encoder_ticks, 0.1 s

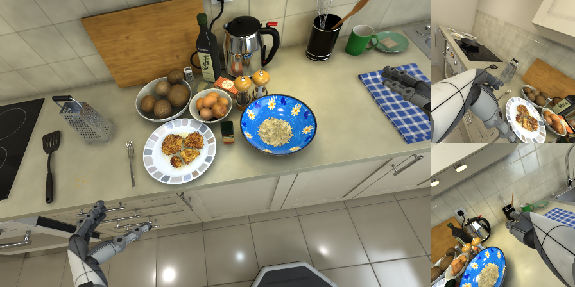R joints 47 69 -9 131 -122 75 -64, 563 -175 254, 45 75 -48, 85 -52 -1, 39, tips 30 102 104, 28 152 108, 5 162 114, -19 153 109. L joints -19 68 72 140 -106 89 -74, 385 439 254, 76 -40 -52, -44 -89 4, 104, tips 9 10 133, 25 -112 135, 7 -113 135, -11 -113 131. Torso joints 655. Camera 251 191 708, 52 5 -86, -12 -98 -13
2583,2836,1940,3539,665,2899,1318,39,30,102,104,28,152,108,5,162,114,-19,153,109,1827,2824,2868,3642,837,3060,1204,104,9,10,133,25,-112,135,7,-113,135,-11,-113,131,655

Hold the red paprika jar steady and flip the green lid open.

2583,2836,1940,3540,665,2899,1318,1,27,81,102,18,90,139,4,84,132,-16,95,130,1827,2824,2868,3642,837,3060,1204,104,9,10,133,25,-112,135,7,-113,135,-11,-113,131,655
